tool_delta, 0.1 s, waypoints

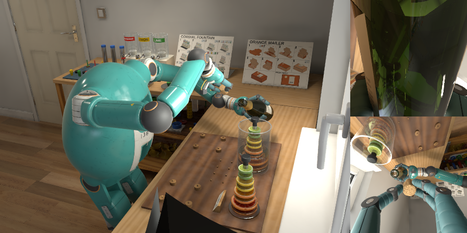R 156 520 1285, 42 71 56, -80 0 60, 18, tips 0 -18 144, 12 15 146, -12 19 146. L 362 694 1411, 80 0 -60, 31 -86 41, 44, tips 0 36 143, 12 -25 143, -12 -24 143. Base. Camera 880, -3 44 90, 100 6 0

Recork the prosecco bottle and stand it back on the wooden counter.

R500501500500501501485t500528486i500477488m500474488 L485484473501500484485t500458484i500526493m500525493 B500500499
